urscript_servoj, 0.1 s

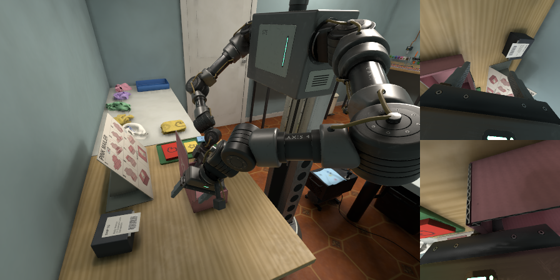R joints 50 11 -104 85 -36 -66 138, 471 -45 27, 54 0 -84, -1 100 0, 9. L joints 65 53 -88 103 -39 -21 23, 565 270 202, 44 -34 -83, 86 -12 50, 84. Torso joints 905. Base. Camera 645 684 667, -29 -80 -53, -94 35 0
servoj([0.8692, 0.1847, -1.8221, 1.4781, -0.6359, -1.1434, 2.4118]) # right
rq_move(233) # right
servoj([1.1324, 0.9253, -1.5445, 1.7970, -0.6824, -0.3643, 0.3957]) # left
rq_move(59) # left
set_torso([0.905])
set_base([0.000, 0.000, 0.0000])

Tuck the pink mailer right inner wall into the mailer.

servoj([0.8713, 0.1808, -1.8403, 1.4757, -0.6154, -1.1529, 2.4116]) # right
rq_move(237) # right
servoj([1.1335, 0.8605, -1.5356, 1.7724, -0.6988, -0.3959, 0.4261]) # left
set_base([0.000, 0.000, 0.0001])
